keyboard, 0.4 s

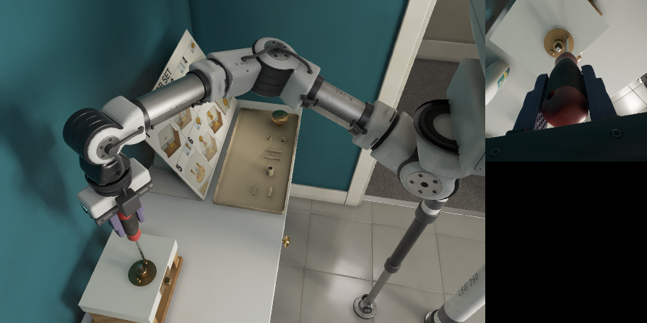R -217 635 392, 0 100 -2, 69 2 72, 33. Base. Camera 926, -1 76 65, 100 1 0

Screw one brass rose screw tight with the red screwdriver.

> q46 x9
